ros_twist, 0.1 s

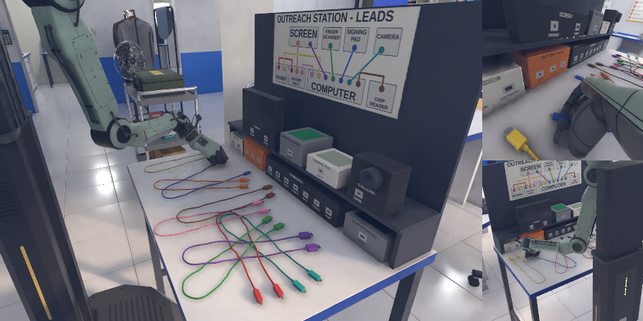R 558 229 -2, 41 19 -89, 42 -91 0, 1, tips 22 42 128, 24 70 131, 8 54 75, -13 52 66. Camera 172 -937 566, 35 84 -42, 92 -39 -1

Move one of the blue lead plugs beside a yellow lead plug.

twist: {linear: {x: 0.000, y: 0.000, z: 0.000}, angular: {x: 0.00, y: 0.00, z: 0.00}}
gripper: {position: 0.000}
thumb: {thumb_x: -0.010, thumb_y: -0.050, thumb_z: 0.020}
index: {index_x: -0.010, index_y: 0.050, index_z: 0.030}
middle: {middle_x: 0.000, middle_y: 0.001, middle_z: -0.014}
ring: {ring_x: 0.000, ring_y: 0.000, ring_z: 0.000}
